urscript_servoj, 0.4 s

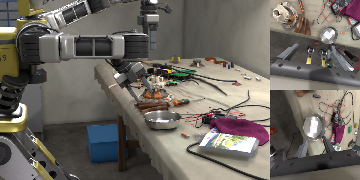R joints 90 17 -101 115 -127 86 12, 434 -6 858, 55 0 -84, 84 0 55, 50. L joints 111 28 -93 80 -73 100 -126, 488 125 1027, 0 0 -100, 0 -100 0, 110. Torso joints 332. Camera 60 -1602 1296, 20 95 -25, 98 -21 -1
servoj([1.5794, 0.2933, -1.7613, 2.0013, -2.2168, 1.5001, 0.2140]) # right
rq_move(139) # right
servoj([1.9334, 0.4820, -1.6226, 1.4049, -1.2709, 1.7380, -2.2020]) # left
rq_move(0) # left
set_torso([0.332])

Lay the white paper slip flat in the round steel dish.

servoj([1.6001, 0.2963, -1.7385, 2.0147, -2.1850, 1.5211, 0.2088]) # right
